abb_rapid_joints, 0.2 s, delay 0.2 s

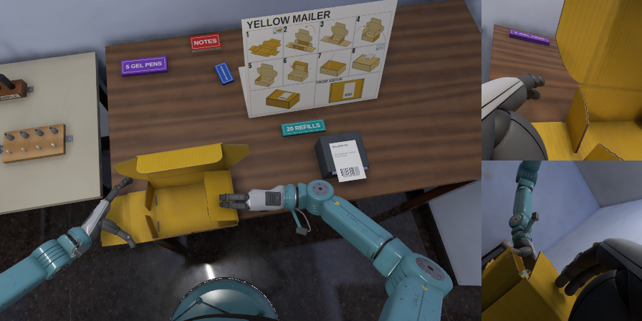R joints 24 44 -50 85 -31 49 56, 402 -109 860, 25 72 -65, 0 67 74, 55, tips 15 12 124, 20 81 125, 4 82 125. L joints 42 57 -84 95 42 8 82, 425 151 828, -4 -85 -52, -100 1 6, 96, tips 15 36 106, 26 -143 97, 5 -144 109. Torso joints 349. Base. Camera 209 -88 1736, 33 -7 -94, -17 -99 1
T_ROB_R: MoveAbsJ [23.6,44.3,-50.1,85.0,-30.7,48.6,55.6], vmax, fine, tool0;
T_ROB_R: g_MoveTo 54.8;
T_ROB_R: Set_thumb [15.2,11.8,124.1];
T_ROB_R: Set_index [20.4,81.3,125.3];
T_ROB_R: Set_middle [3.9,81.8,125.1];
T_ROB_L: MoveAbsJ [41.6,56.7,-84.3,95.3,42.4,7.6,82.2], vmax, fine, tool0;
T_ROB_L: g_MoveTo 96.0;
T_ROB_L: Set_thumb [14.9,36.1,106.0];
T_ROB_L: Set_index [26.5,-143.4,96.9];
T_ROB_L: Set_middle [4.6,-144.3,109.0];
Set_torso [349.0];
Set_base [0.0,0.0,0.0];

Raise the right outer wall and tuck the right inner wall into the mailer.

T_ROB_R: MoveAbsJ [23.6,44.3,-50.1,85.0,-30.8,48.5,55.7], vmax, fine, tool0;
T_ROB_R: g_MoveTo 54.0;
T_ROB_R: Set_thumb [15.3,12.0,124.1];
T_ROB_R: Set_index [20.2,79.5,125.3];
T_ROB_R: Set_middle [3.8,81.6,125.1];
T_ROB_L: MoveAbsJ [40.6,55.9,-83.6,94.5,42.3,8.5,81.6], vmax, fine, tool0;
T_ROB_L: g_MoveTo 95.8;
T_ROB_L: Set_thumb [14.8,36.0,105.9];
T_ROB_L: Set_index [26.5,-143.5,96.8];
T_ROB_L: Set_middle [4.5,-153.5,102.2];
